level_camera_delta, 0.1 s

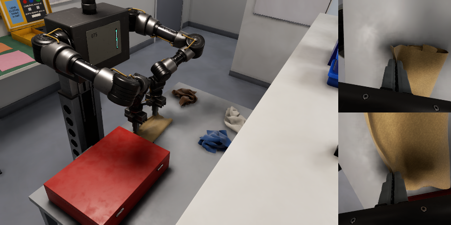R -114 899 1031, -1 100 0, 83 1 -56, 2. L -21 899 1179, -1 100 1, 83 1 -56, 2. Base. Camera 941, 4 60 80, 100 -7 0

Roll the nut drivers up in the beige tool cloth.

R506482496502500502498 L506482496501500502499 B500500500
